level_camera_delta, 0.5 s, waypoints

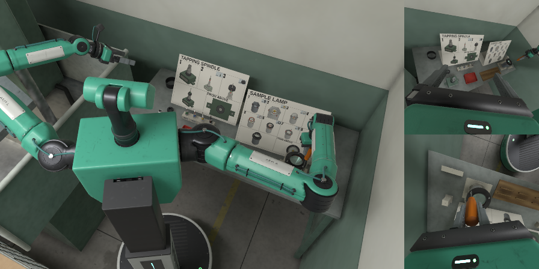R 467 1203 776, 1 100 -1, -100 1 -2, 25. L -335 938 1098, 76 58 31, 53 -27 -80, 110. Base. Camera 2283, -1 81 59, 100 1 0

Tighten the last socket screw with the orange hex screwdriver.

R502496500499421501475 L500500501500500500500 B500500500
